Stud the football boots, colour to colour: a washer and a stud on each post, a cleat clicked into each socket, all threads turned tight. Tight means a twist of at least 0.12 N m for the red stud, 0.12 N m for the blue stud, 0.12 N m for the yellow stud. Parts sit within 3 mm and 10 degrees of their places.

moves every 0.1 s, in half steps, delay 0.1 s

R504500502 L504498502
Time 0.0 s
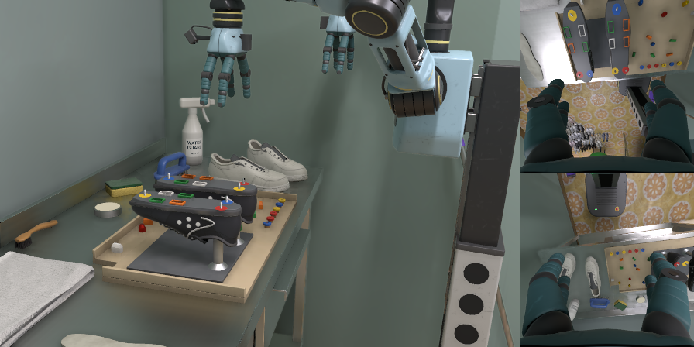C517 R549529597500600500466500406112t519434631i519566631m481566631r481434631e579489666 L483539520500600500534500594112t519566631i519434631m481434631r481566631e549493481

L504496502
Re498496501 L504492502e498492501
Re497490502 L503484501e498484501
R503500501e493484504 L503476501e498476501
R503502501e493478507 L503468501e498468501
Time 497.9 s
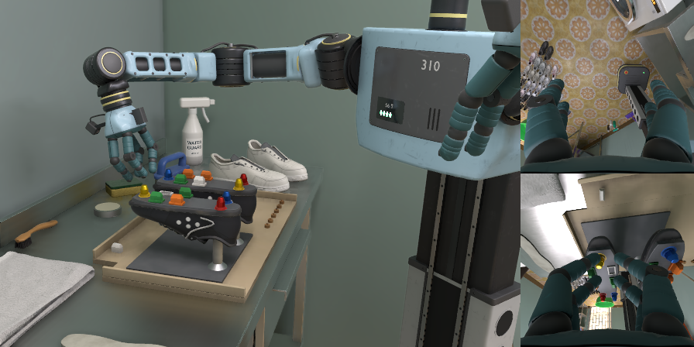C517 R439579513532594488534500594017t519484631i519517631m481517631r481484631e483529566 L556526351500600500443500582112t519566631i519434631m481434631r481566631e626479382

R505498518 B500500505
R503498512500502500500 B500500504
hold
hold
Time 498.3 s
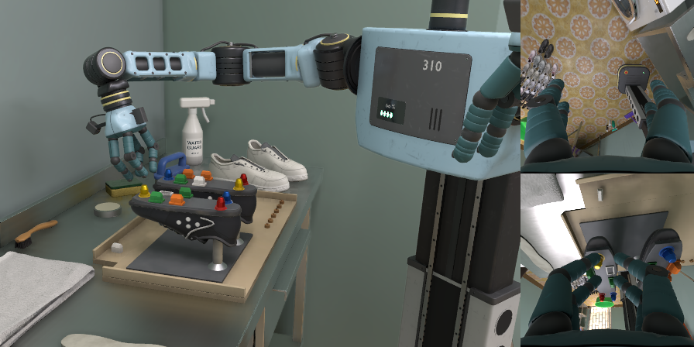C517 R439579514532594488534500594017t519484631i519517631m481517631r481484631e483528566 L558526351500600500442500581112t519566631i519434631m481434631r481566631e628479383

hold
R488494501
R468494500
R442508496
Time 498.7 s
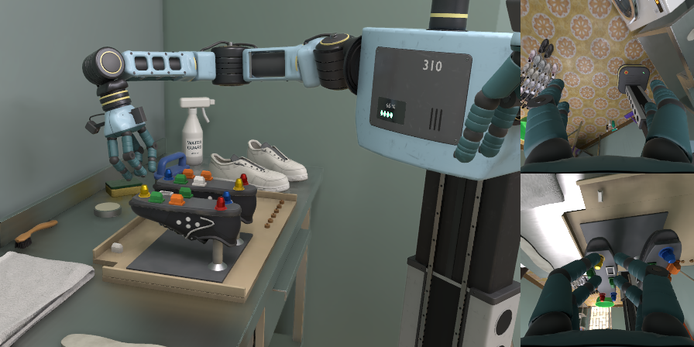C517 R437578514532594488535500594017t519484631i519517631m481517631r481484631e482529565 L558526351500600500442500582112t519566631i519434631m481434631r481566631e628479383

R422532495
R420568496
R430596497
R461618500
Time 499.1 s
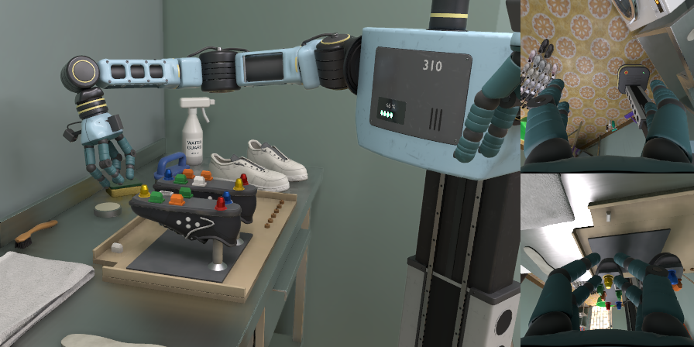C517 R424587513534593488535500594017t519484631i519517631m481517631r481484631e476532551 L558526351500600500442500582112t519566631i519434631m481434631r481566631e628479383

R492626503501502504500
R521618505
R534602508
R536576507
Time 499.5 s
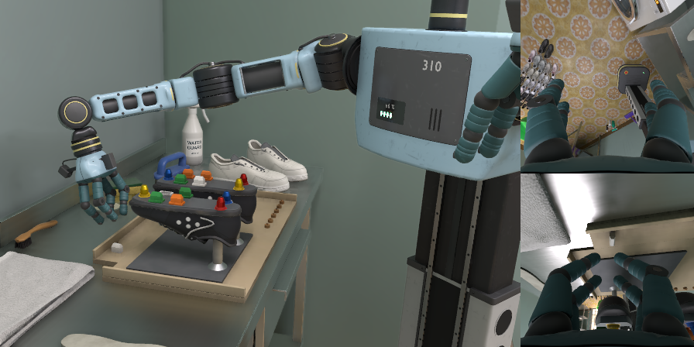C517 R425607513532594488535500594017t519484631i519517631m481517631r481484631e477540548 L558526351500600500442500582112t519566631i519434631m481434631r481566631e628479383

R531554503
R521530503
R513514501500500500500
hold
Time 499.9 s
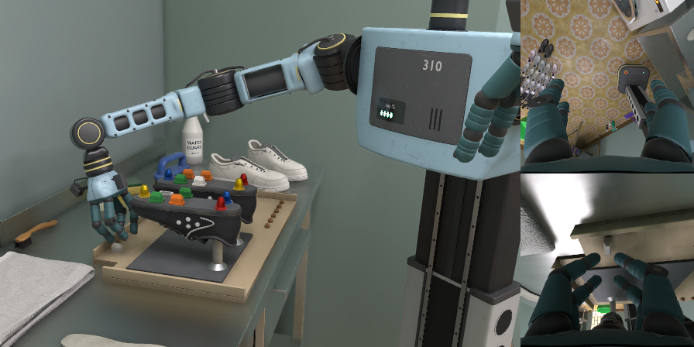C517 R428614514532594488535500594017t519484631i519517631m481517631r481484631e479542551 L558526351500600500442500582112t519566631i519434631m481434631r481566631e628479383

hold
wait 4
R502498499
hold
hold
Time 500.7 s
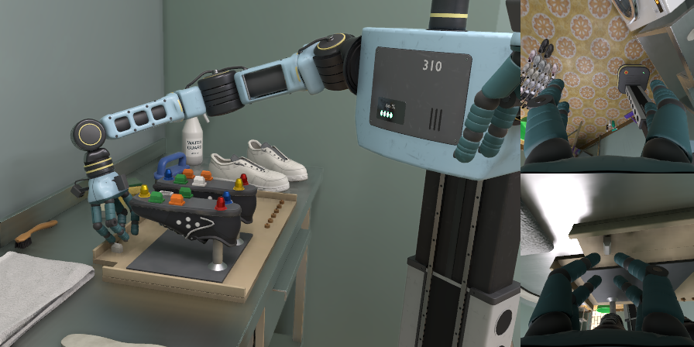C517 R428614514532594488535500594017t519484631i519517631m481517631r481484631e479542551 L558526351500600500442500582112t519566631i519434631m481434631r481566631e628479383

hold
R503506501
R503514501
R504520502
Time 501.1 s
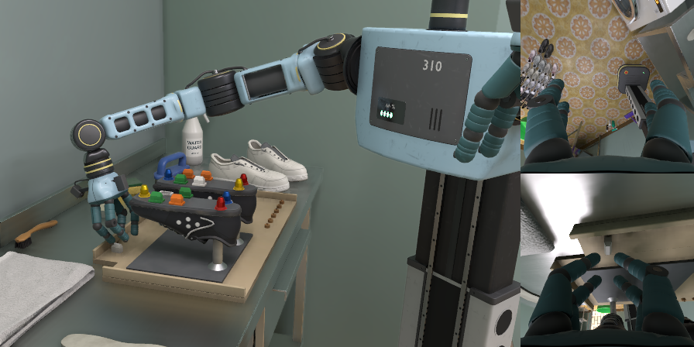C517 R429615513532594488535500594017t519484631i519517631m481517631r481484631e479543550 L558526351500600500442500582112t519566631i519434631m481434631r481566631e628479383

R504522502
R503520501
R503514501
hold
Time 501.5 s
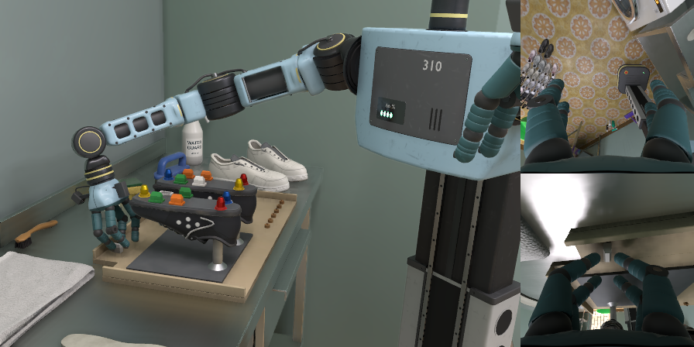C517 R429619514532594488535500594017t519484631i519517631m481517631r481484631e479544549 L558526351500600500442500582112t519566631i519434631m481434631r481566631e628479383

hold
R501500502
hold
hold
hold
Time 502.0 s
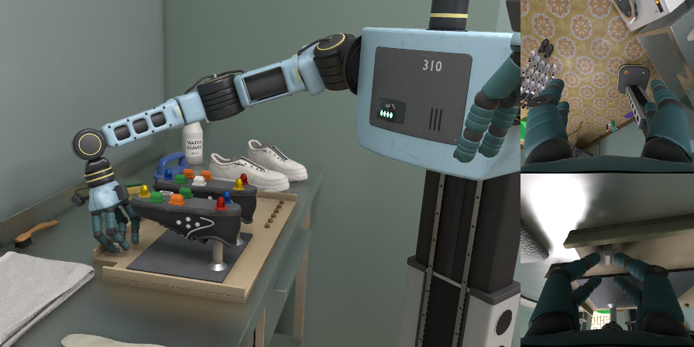C517 R428619514532594488535500594017t519484631i519517631m481517631r481484631e479544548 L558526351500600500442500582112t519566631i519434631m481434631r481566631e628479383

Rt500505500i500495500m500496500r500505500
hold
Rt500505500i500495500m500496500r500505500
Ri500496500m500496500
Rt500505498i500493497m500494498r500507497
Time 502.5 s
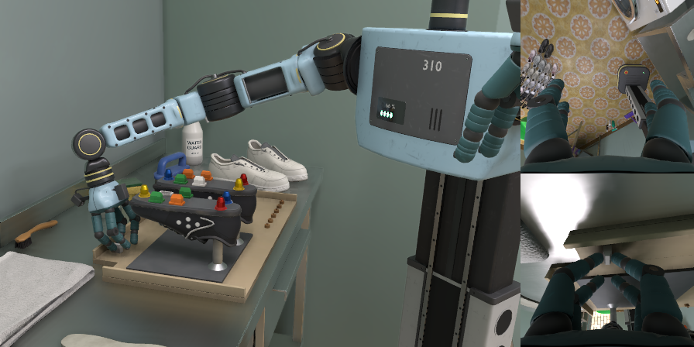C517 R428619514532594488535500594008t519488631i519513631m481513631r481489631e479544548 L558526351500600500442500582112t519566631i519434631m481434631r481566631e628479383

Rt500512494i500481491m500483492r500518491
Rt500517491i500475486m500478488r500523487
Rt500513493i500479489m500485492r500515491
R503492501t500512495i500480490r500514493
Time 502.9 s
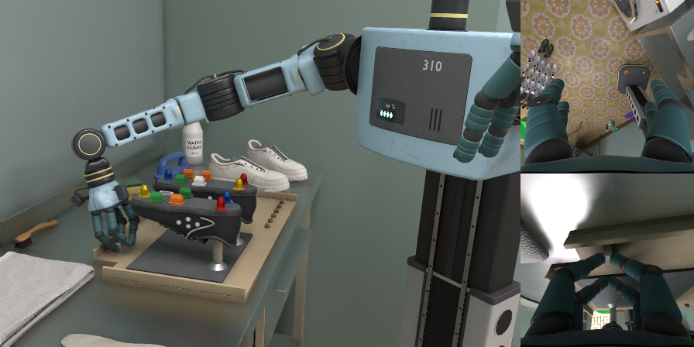C517 R428619514532594488535500594004t519491630i519511630m481506628r481496628e479544548 L558526351500600500442500582112t519566631i519434631m481434631r481566631e628479383

R503486501m500487493
R498478497m500486493e496486498
R494472492500498500500m500487493
R487464485500496500500i500481491m500488494r500512493
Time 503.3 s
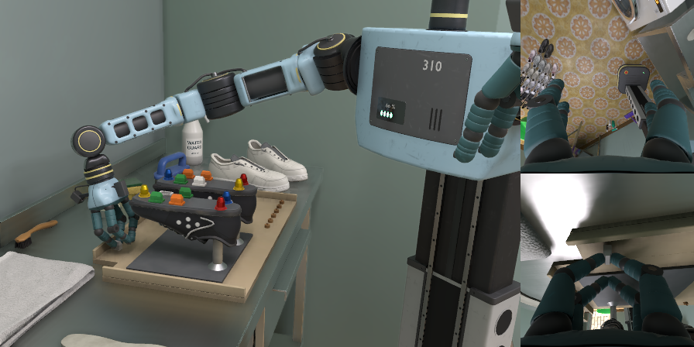C517 R428617513532594488535500594004t519490630i519511630m481507628r481496628e478543549 L558526351500600500442500582112t519566631i519434631m481434631r481566631e628479383

R481456476501492502500t500511495i500482491m500489494r500511494
R478446467501492502500t500510496i500483492m500489495
R476436461501490502500m500490495r500510495
R481428455501492502500i500484492
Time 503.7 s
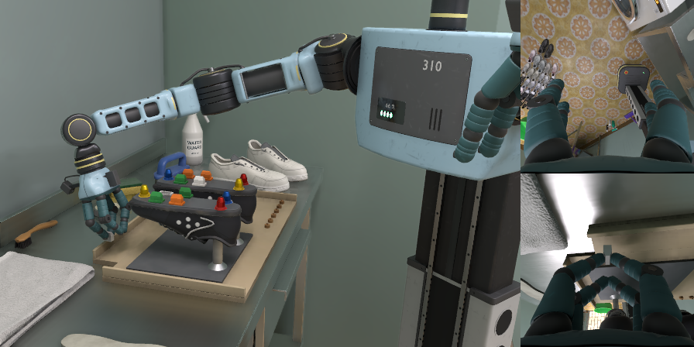C517 R424608508532594490531500595004t519490630i519511631m481507628r481496628e476540543 L558526351500600500442500582112t519566631i519434631m481434631r481566631e628479383

R491422451501492502500t500510496i500484493m500490496
R504420449t500509496i500485493m500491496r500509496
R516420453500496500500
R532424459m500492496r500508496
